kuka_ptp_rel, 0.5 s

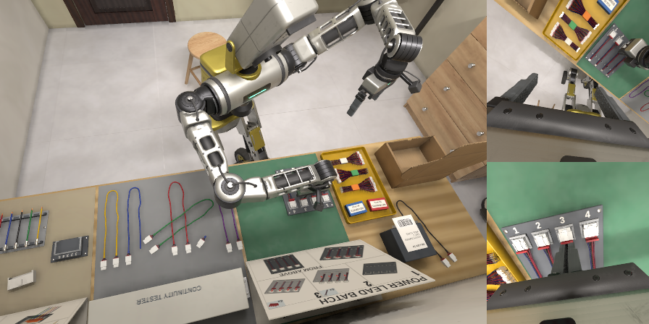R joints 86 15 -88 86 88 -91 95, 450 -14 32, -2 1 -100, -41 -91 0, 4. L joints -26 136 57 99 -46 100 -134, 366 227 306, 0 0 -100, 0 -100 0, 110. Torso joints 303. Base. Camera 544 -453 914, -33 34 -88, 60 79 8

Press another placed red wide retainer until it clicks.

R: PTP_REL {A1 0.68, A2 -0.15, A3 0.90, A4 3.09, A5 0.81, A6 -1.34, A7 3.15}
R: GRIP(33.8)
L: PTP_REL {A1 0.30, A2 -0.28, A3 0.03, A4 0.37, A5 0.03, A6 0.05, A7 0.16}
SET_base({forward 0.4, left -0.1, turn_left -0.02})
